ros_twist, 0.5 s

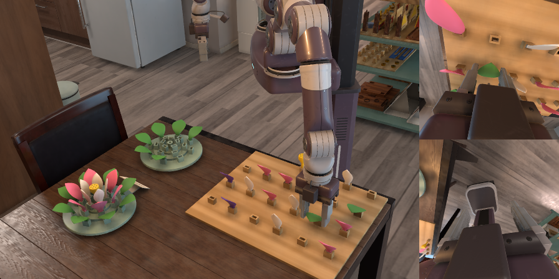R 322 -137 212, 0 0 -100, 0 -100 0, 94. L 35 617 54, 0 0 -100, 79 -61 -1, 48. Base. Camera 239 1498 872, 5 -84 -54, -100 -1 -7

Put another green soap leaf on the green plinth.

right_twist: {linear: {x: 0.000, y: 0.001, z: 0.000}, angular: {x: 0.00, y: 0.00, z: 0.00}}
right_gripper: {position: 0.094}
left_twist: {linear: {x: 0.001, y: 0.001, z: 0.026}, angular: {x: -0.01, y: 0.00, z: 0.00}}
left_gripper: {position: 0.038}
cmd_vel: {linear: {x: 0.000, y: 0.000}, angular: {z: 0.000}}
